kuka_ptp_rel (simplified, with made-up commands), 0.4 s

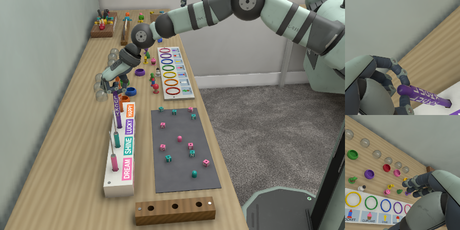R joints 156 30 36 97 58 -17 -18, 546 -266 330, 0 0 -100, 97 -26 0, 81, tips 13 -10 103, 18 89 104, 3 90 105, -11 90 102. L joints 118 -10 -6 55 14 -32 28, 710 206 164, 0 0 -100, -87 -50 0, 2, tips 9 -28 90, 21 -48 92, 5 -37 60, -9 -34 53. Torso joints 701. Base. Camera 361 940 600, 19 -82 -54, -98 -22 -1

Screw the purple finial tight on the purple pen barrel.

L: PTP_REL {A1 0.04, A2 -0.02, A3 0.01, A4 0.06, A5 0.01, A6 0.02, A7 0.01}
L: GRIP(4.4)
L: SET_thumb({thumb_x -6.3, thumb_y 7.6, thumb_z 1.7})
L: SET_index({index_x 4.9, index_y -8.4, index_z 1.9})
